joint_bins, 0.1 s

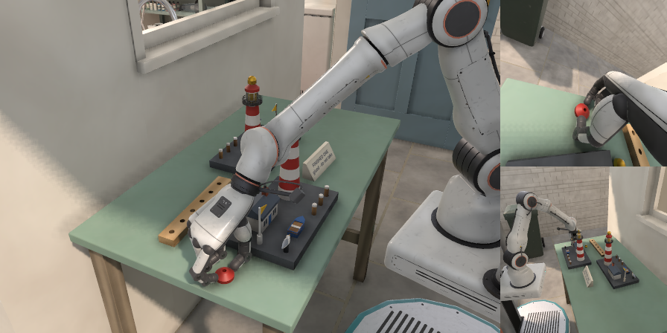R joints -45 21 111 47 29 -88, 410 488 3, 0 0 -100, 18 98 0, 18, tips 24 40 155, 24 95 156, 9 62 91, -14 58 82, -31 58 74. Torso joints 410. Base. Camera -68 939 666, 57 -64 -51, -76 -65 -2

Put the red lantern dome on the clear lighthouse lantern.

128 124 126 118 132 136 4 128 128 128 128 128 128 128 128 128 128 128 128 128 128 128 128 128 128 128
